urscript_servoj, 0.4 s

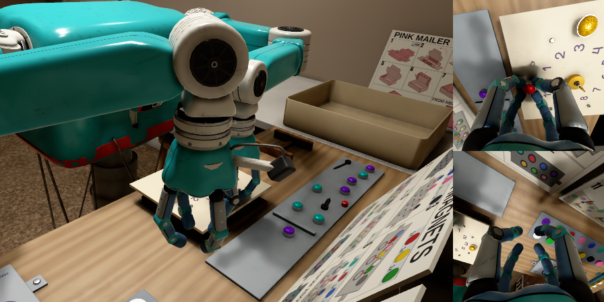R joints 86 58 -59 89 -86 102 -19, 519 -256 135, -1 0 -100, -36 -93 1, 31, tips 0 -22 123, 22 0 123, 0 22 123, -22 0 123. L joints 97 14 -73 78 -90 90 -63, 437 -61 55, 1 0 -100, -83 -55 -1, 18, tips 0 17 123, 15 0 122, 0 -15 122, -16 0 122. Torso joints 310. Base. Camera 735 -515 419, -51 73 -46, 80 60 6
servoj([1.5015, 1.0065, -1.0382, 1.5562, -1.4949, 1.7820, -0.3256]) # right
rq_move(193) # right
set_thumb([0.000, -0.022, 0.123]) # right
set_index([0.022, 0.000, 0.123]) # right
set_middle([0.000, 0.022, 0.123]) # right
set_ring([-0.022, 0.000, 0.123]) # right
servoj([1.6966, 0.2513, -1.2771, 1.3653, -1.5679, 1.5686, -1.1082]) # left
rq_move(219) # left
set_thumb([0.000, 0.017, 0.123]) # left
set_index([0.015, 0.000, 0.122]) # left
set_middle([0.000, -0.015, 0.122]) # left
set_ring([-0.016, 0.000, 0.122]) # left
set_torso([0.310])
set_base([0.000, 0.000, 0.0000])

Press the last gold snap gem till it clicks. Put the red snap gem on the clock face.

servoj([1.5013, 1.0051, -1.0388, 1.5527, -1.4956, 1.7817, -0.3279]) # right
set_index([0.021, 0.000, 0.123]) # right
servoj([1.6822, 0.2439, -1.2894, 1.3589, -1.5803, 1.5546, -1.1113]) # left
rq_move(250) # left
set_thumb([0.000, 0.012, 0.121]) # left
set_index([0.009, 0.000, 0.120]) # left
set_middle([0.000, -0.008, 0.119]) # left
set_ring([-0.009, 0.000, 0.120]) # left
set_base([0.000, 0.000, -0.0004])
